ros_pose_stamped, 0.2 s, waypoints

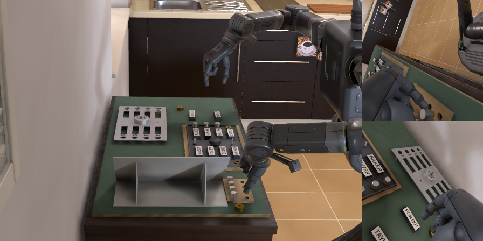R 407 -296 145, 1 0 -100, 90 43 1, 35, tips 15 12 125, 15 81 126, 6 44 74, -10 40 66, -21 39 59. L 363 328 51, 30 -16 -94, 46 89 0, 4, tips 15 -33 124, 16 -60 125, 7 -43 73, -10 -40 64, -22 -40 58. Base. Camera 607 1761 804, -4 -93 -37, -100 3 3
right_pose: {position: {x: 0.4066, y: -0.2962, z: 0.1445}, orientation: {x: 0.534, y: 0.845, z: 0.002, w: 0.002}}
right_gripper: {position: 0.0347}
right_thumb: {thumb_x: 0.0148, thumb_y: 0.0125, thumb_z: 0.1247}
right_index: {index_x: 0.0153, index_y: 0.0809, index_z: 0.1257}
right_middle: {middle_x: 0.0060, middle_y: 0.0435, middle_z: 0.0743}
right_ring: {ring_x: -0.0097, ring_y: 0.0404, ring_z: 0.0658}
right_little: {little_x: -0.0214, little_y: 0.0389, little_z: 0.0595}
left_pose: {position: {x: 0.3634, y: 0.3278, z: 0.0510}, orientation: {x: 0.235, y: 0.956, z: -0.041, w: 0.170}}
left_gripper: {position: 0.0036}
left_thumb: {thumb_x: 0.0153, thumb_y: -0.0332, thumb_z: 0.1243}
left_index: {index_x: 0.0155, index_y: -0.0603, index_z: 0.1253}
left_middle: {middle_x: 0.0067, middle_y: -0.0433, middle_z: 0.0726}
left_ring: {ring_x: -0.0097, ring_y: -0.0403, ring_z: 0.0642}
left_little: {little_x: -0.0216, little_y: -0.0395, little_z: 0.0581}
base: {forward: 0.0000, left: 0.0000, turn_left: 0.000}

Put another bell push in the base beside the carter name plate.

right_pose: {position: {x: 0.4065, y: -0.2963, z: 0.1445}, orientation: {x: 0.534, y: 0.845, z: 0.002, w: 0.002}}
right_thumb: {thumb_x: 0.0149, thumb_y: 0.0117, thumb_z: 0.1247}
right_index: {index_x: 0.0153, index_y: 0.0811, index_z: 0.1257}
right_middle: {middle_x: 0.0057, middle_y: 0.0437, middle_z: 0.0739}
right_ring: {ring_x: -0.0098, ring_y: 0.0403, ring_z: 0.0656}
right_little: {little_x: -0.0213, little_y: 0.0389, little_z: 0.0592}
left_pose: {position: {x: 0.3635, y: 0.2794, z: 0.0753}, orientation: {x: 0.246, y: 0.953, z: -0.044, w: 0.169}}
left_gripper: {position: 0.0003}
left_thumb: {thumb_x: 0.0162, thumb_y: -0.0441, thumb_z: 0.1214}
left_index: {index_x: 0.0175, index_y: -0.0513, index_z: 0.1226}
left_middle: {middle_x: 0.0067, middle_y: -0.0433, middle_z: 0.0697}
left_ring: {ring_x: -0.0097, ring_y: -0.0403, ring_z: 0.0613}
left_little: {little_x: -0.0205, little_y: -0.0404, little_z: 0.0556}
base: {forward: 0.0001, left: 0.0000, turn_left: 0.000}
